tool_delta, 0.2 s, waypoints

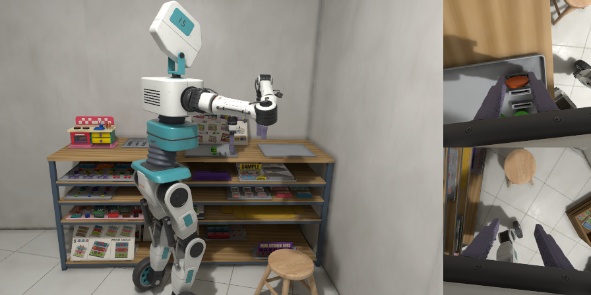R 204 325 1489, 0 100 0, 17 0 -99, 70. L 76 526 1949, 0 100 0, 5 0 -100, 44. Base. Camera 565, 1 26 97, 100 -2 0

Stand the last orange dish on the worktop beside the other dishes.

R500500500 L479494479500500500490 B500500500
